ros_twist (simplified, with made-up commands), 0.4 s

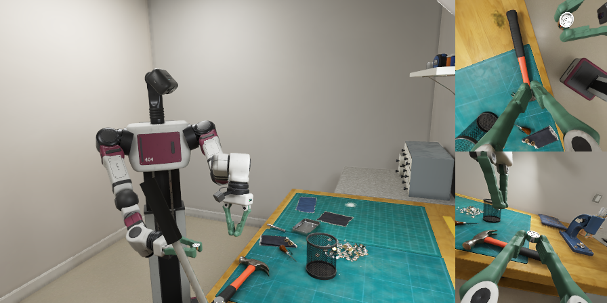R 625 72 124, 61 79 0, 79 -61 0, 20. L 613 201 156, 17 -15 -97, -68 -74 0, 1. Camera 1490 -12 600, -95 22 -21, 23 97 -4

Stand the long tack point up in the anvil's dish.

right_twist: {linear: {x: 0.000, y: 0.000, z: 0.000}, angular: {x: 0.00, y: 0.00, z: 0.00}}
right_gripper: {position: 0.000}
left_twist: {linear: {x: 0.036, y: -0.216, z: 0.036}, angular: {x: 0.00, y: 0.01, z: 0.15}}
left_gripper: {position: 0.000}
